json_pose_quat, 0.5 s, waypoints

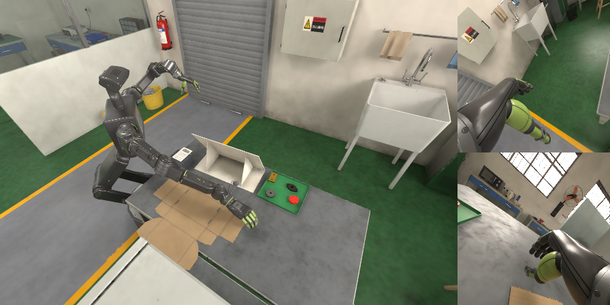R 553 -802 848, 31 -48 -82, 43 -70 57, 26, tips 15 27 124, 21 67 125, 4 68 125, -12 68 122, -27 70 109. L 468 133 1110, 0 0 -100, -100 0 0, 96, tips 15 12 123, 21 -106 124, 4 -106 125, -13 -107 122, -28 -104 102. Base. Camera 304 -1273 1825, 21 69 -69, 95 -32 -3
{"right": {"position": [0.553, -0.802, 0.848], "rotation": [0.284, 0.919, 0.260, 0.089], "gripper": 0.026, "thumb": [0.015, 0.027, 0.124], "index": [0.021, 0.067, 0.125], "middle": [0.004, 0.068, 0.125], "ring": [-0.012, 0.068, 0.122], "little": [-0.027, 0.070, 0.109]}, "left": {"position": [0.468, 0.133, 1.110], "rotation": [0.001, 0.707, -0.707, -0.001], "gripper": 0.096, "thumb": [0.015, 0.012, 0.123], "index": [0.021, -0.106, 0.124], "middle": [0.004, -0.106, 0.125], "ring": [-0.013, -0.107, 0.122], "little": [-0.028, -0.104, 0.102]}, "base": [0.000, 0.000, 0.000]}

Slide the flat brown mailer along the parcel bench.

{"right": {"position": [0.553, -0.802, 0.835]}, "left": {"position": [0.468, 0.133, 1.109]}}
